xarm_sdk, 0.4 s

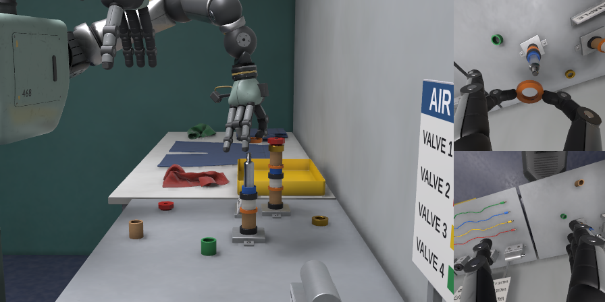R 433 -219 438, 0 0 -100, 0 100 0, 126, tips 0 -75 145, 23 74 147, 0 74 147, -23 74 147. L 604 126 243, 15 -6 -99, 35 94 0, 38, tips 0 29 129, 23 -85 142, 0 -27 130, -23 -79 145. Base. Camera 800 -1115 445, -20 96 -18, 98 21 0
right.set_servo_cartesian([432.9, -219.1, 437.6, 179.9, -0.1, 180.0])
right.set_gripper_position(850)
right.move_thumb(0.0, -75.3, 145.1)
right.move_index(23.0, 73.6, 146.7)
right.move_middle(0.0, 73.6, 146.7)
right.move_ring(-23.0, 73.6, 146.7)
left.set_servo_cartesian([603.7, 126.2, 243.3, -179.8, 9.2, 159.8])
left.set_gripper_position(255)
left.move_thumb(0.0, 28.9, 129.1)
left.move_index(23.0, -85.1, 142.5)
left.move_middle(0.0, -26.6, 130.3)
left.move_ring(-23.0, -78.7, 145.0)
base.move(0.0, 0.0, 0.0)

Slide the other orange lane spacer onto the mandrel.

right.set_servo_cartesian([433.6, -219.2, 437.4, 180.0, -0.1, 180.0])
left.set_servo_cartesian([589.8, 138.6, 243.7, -179.8, 8.8, 159.9])
left.set_gripper_position(154)
left.move_thumb(0.0, 25.4, 127.8)
left.move_index(23.0, -88.4, 140.3)
left.move_middle(0.0, -20.1, 128.5)
left.move_ring(-23.0, -78.6, 145.1)
